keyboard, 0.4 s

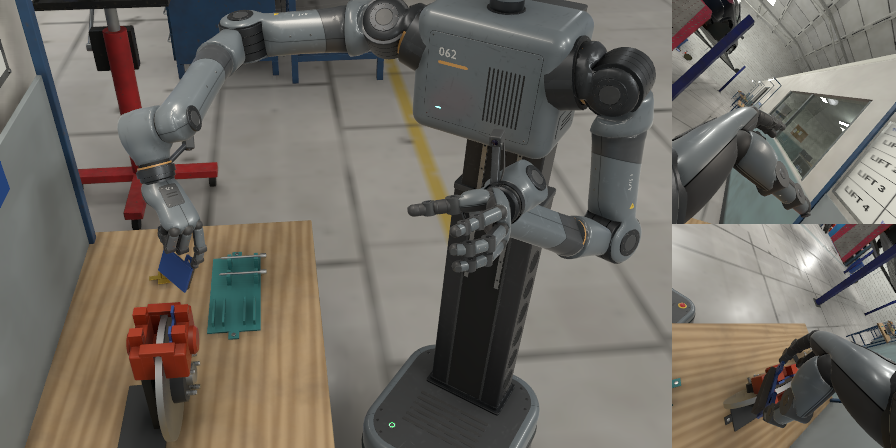R -283 770 943, -22 98 0, 67 15 -73, 44, tips 17 3 123, 27 84 125, 6 45 64, -13 42 57. L 130 535 709, -94 -3 -35, -34 27 90, 96, tips 17 13 122, 29 -106 123, 6 -107 125, -18 -107 121. Camera 1121, 0 60 80, 100 0 0

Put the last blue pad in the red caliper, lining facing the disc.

R> a21 r4 s45 k5 e22 l2 x15
